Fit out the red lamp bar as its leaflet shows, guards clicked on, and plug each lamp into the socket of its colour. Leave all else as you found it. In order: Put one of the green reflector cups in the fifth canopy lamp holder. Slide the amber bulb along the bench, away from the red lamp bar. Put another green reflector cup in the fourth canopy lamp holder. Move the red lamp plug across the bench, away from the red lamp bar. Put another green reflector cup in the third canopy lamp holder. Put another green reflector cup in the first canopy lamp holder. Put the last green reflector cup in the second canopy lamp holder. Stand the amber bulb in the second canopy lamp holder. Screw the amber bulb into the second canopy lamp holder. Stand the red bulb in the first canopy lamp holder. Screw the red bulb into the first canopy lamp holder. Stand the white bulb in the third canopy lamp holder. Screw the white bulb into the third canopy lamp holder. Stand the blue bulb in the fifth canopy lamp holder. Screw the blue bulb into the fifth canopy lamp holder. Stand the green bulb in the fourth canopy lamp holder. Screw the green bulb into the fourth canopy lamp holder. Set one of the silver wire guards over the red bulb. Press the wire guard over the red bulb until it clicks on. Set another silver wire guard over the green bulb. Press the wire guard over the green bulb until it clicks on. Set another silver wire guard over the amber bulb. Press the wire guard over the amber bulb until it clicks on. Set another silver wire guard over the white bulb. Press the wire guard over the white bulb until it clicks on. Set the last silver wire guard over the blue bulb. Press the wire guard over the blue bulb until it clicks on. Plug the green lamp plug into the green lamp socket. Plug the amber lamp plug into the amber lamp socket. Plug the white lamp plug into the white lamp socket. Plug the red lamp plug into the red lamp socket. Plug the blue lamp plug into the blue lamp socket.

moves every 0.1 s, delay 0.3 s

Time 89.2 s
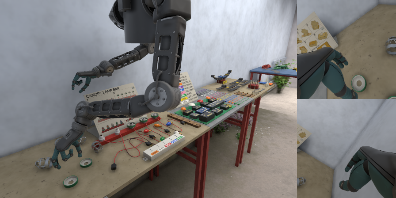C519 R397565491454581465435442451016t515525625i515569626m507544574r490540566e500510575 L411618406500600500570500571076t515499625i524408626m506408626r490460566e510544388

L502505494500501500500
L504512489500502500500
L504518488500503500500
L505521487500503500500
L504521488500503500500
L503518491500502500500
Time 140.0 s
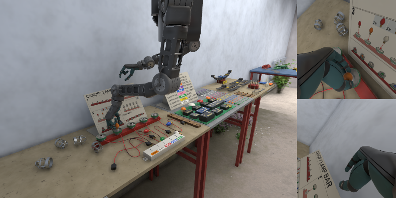C519 R453565565443581487421442482016t515525625i515569626m507544574r490540566e581510597 L445625497529594519578466553021t515472625i524437626m506435626r490460566e518546442

Lm499509497
Li498509498r500500497
Lt501483495i499509497r500500497
hold
Lr500500497
L500500500500504500500
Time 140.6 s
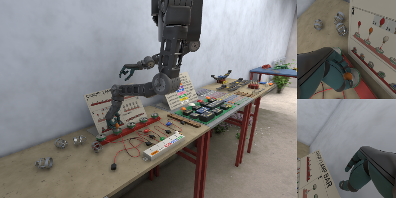C519 R453565565443581487421442482016t515525625i515569626m507544574r490540566e581510597 L446625497529594519578466553019t515470624i524437626m506435625r490460563e518546442

L500500500500511500500
L500500501501523500500r500499498
L500500502501537500500
L500500502500547500500e481496472
L501500503500553499500t500482494m500510496r500499498
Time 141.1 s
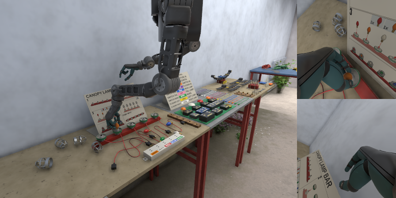C519 R453565565443581487421442482016t515525625i515569626m507544574r490540566e581510597 L446625497530594517581466548018t516470624i524438625m505435625r490460559e518546441

L501500503500555499500t500479493i498509497m500511496
L502500503501556499500t500477492i498511497m500512495r500499499
L502500502501556499500t500476491i498511496r500499499
L503500502501556499500
L503501501501556499500m500513495
